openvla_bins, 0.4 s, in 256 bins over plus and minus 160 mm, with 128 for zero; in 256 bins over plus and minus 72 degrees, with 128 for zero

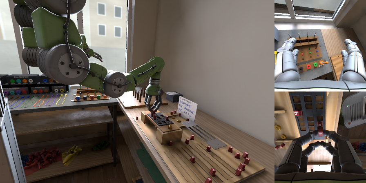R 89 103 754, -5 96 28, -93 5 -36, 7, tips 18 -10 147, 18 13 147, -18 5 146, -18 -7 146. L -400 -279 1169, 6 38 92, 98 -22 2, 126, tips 18 74 147, 18 -74 147, -18 -74 147, -18 74 147. Base. Camera 425, 5 -96 -27

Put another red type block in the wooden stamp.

127 133 130 127 128 128 0 128 128 128 128 128 128 128 128 128 128 128 128 128 128 128 128 128 128 255 128 128 128 128 128 128 128 128 128 128 128 128 128 128 128
